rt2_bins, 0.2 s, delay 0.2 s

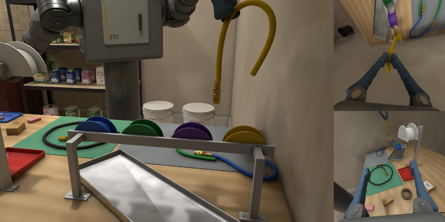R 259 -440 1060, 73 64 -22, 66 -75 1, 124. L 747 -21 1202, 43 -1 -90, -40 89 -20, 8. Camera 1157 -329 1191, -86 40 -32, 43 90 0

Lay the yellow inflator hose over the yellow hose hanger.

0 128 128 128 128 128 128 0 131 128 121 125 127 138 255
